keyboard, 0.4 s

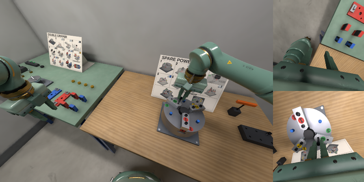R 227 353 295, 0 100 0, -91 0 42, 12. L -373 342 200, 0 100 -1, 18 1 98, 42. Base. Camera 538, 0 72 69, 100 0 0

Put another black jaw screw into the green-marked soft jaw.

R> f8 s1 x11
